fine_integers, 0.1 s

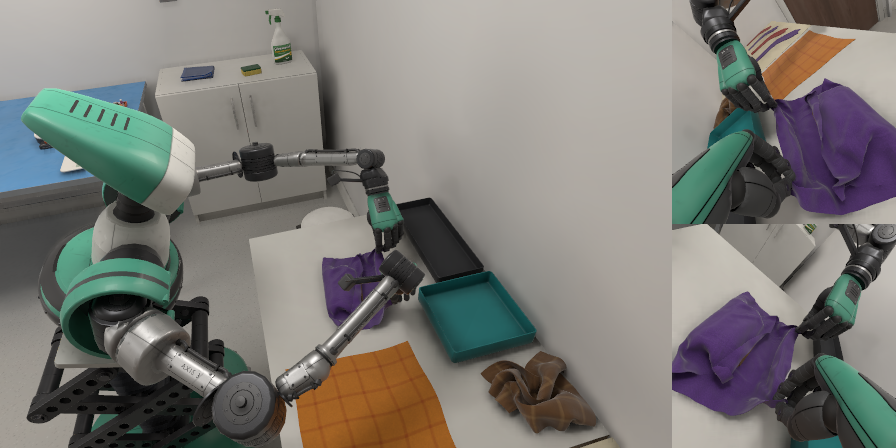R 632 -193 67, 12 -2 -99, 21 98 0, 0, tips 15 48 121, 22 59 126, 4 52 124, -13 50 122, -27 53 109. L 657 -13 67, 3 -1 -100, 1 100 -1, 0, tips 15 -49 120, 22 -57 125, 4 -52 123, -13 -51 122, -27 -52 110. Base. Camera 391 -791 802, 15 77 -63, 97 -24 -5
63186,-19349,6674,3125,30073,-146,0,1497,4808,12094,2210,5857,12595,406,5214,12376,-1263,5048,12172,-2724,5290,10934,65689,-1266,6712,137,31164,-98,0,1470,-4858,12038,2199,-5686,12550,431,-5155,12325,-1252,-5057,12179,-2716,-5174,10955,0,0,0

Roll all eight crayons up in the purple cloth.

64250,-19461,5126,3024,29031,-90,0,1602,5122,11975,2091,4955,12282,431,5282,12366,-1263,5042,12173,-2717,5287,10934,66783,-1428,5117,136,30538,-214,0,1794,-6413,11238,2011,-4140,11916,429,-4844,12168,-1252,-5051,12179,-2706,-5172,10955,2,-2,0
